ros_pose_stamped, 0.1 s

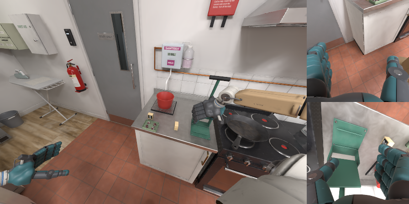R 429 -603 175, 36 -7 -93, 44 89 10, 105, tips 0 -67 181, 43 64 184, 14 64 184, -14 64 184, -43 64 184. L 609 343 50, 35 -77 -53, -93 -35 -10, 156, tips 0 97 180, 43 -93 183, 14 -93 183, -14 -93 183, -43 -93 183. Camera 97 -39 694, 73 -35 -58, -43 -90 0
right_pose: {position: {x: 0.4294, y: -0.6034, z: 0.1750}, orientation: {x: 0.233, y: 0.955, z: 0.007, w: 0.185}}
right_gripper: {position: 0.1048}
right_thumb: {thumb_x: 0.0000, thumb_y: -0.0666, thumb_z: 0.1806}
right_index: {index_x: 0.0427, index_y: 0.0640, index_z: 0.1835}
right_middle: {middle_x: 0.0142, middle_y: 0.0640, middle_z: 0.1835}
right_ring: {ring_x: -0.0142, ring_y: 0.0640, ring_z: 0.1835}
right_little: {little_x: -0.0427, little_y: 0.0640, little_z: 0.1835}
left_pose: {position: {x: 0.6093, y: 0.3430, z: 0.0499}, orientation: {x: 0.705, y: -0.517, z: 0.424, w: 0.238}}
left_gripper: {position: 0.1564}
left_thumb: {thumb_x: 0.0000, thumb_y: 0.0966, thumb_z: 0.1802}
left_index: {index_x: 0.0427, index_y: -0.0934, index_z: 0.1834}
left_middle: {middle_x: 0.0142, middle_y: -0.0934, middle_z: 0.1834}
left_ring: {ring_x: -0.0142, ring_y: -0.0934, ring_z: 0.1834}
left_little: {little_x: -0.0427, little_y: -0.0934, little_z: 0.1834}

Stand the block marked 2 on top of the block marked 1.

right_pose: {position: {x: 0.4657, y: -0.5637, z: 0.1607}, orientation: {x: 0.251, y: 0.942, z: 0.000, w: 0.222}}
right_gripper: {position: 0.1060}
right_thumb: {thumb_x: 0.0000, thumb_y: -0.0674, thumb_z: 0.1806}
right_index: {index_x: 0.0427, index_y: 0.0646, index_z: 0.1835}
right_middle: {middle_x: 0.0142, middle_y: 0.0646, middle_z: 0.1835}
right_ring: {ring_x: -0.0142, ring_y: 0.0646, ring_z: 0.1835}
right_little: {little_x: -0.0427, little_y: 0.0646, little_z: 0.1835}
left_pose: {position: {x: 0.6093, y: 0.3425, z: 0.0501}, orientation: {x: 0.705, y: -0.517, z: 0.424, w: 0.238}}
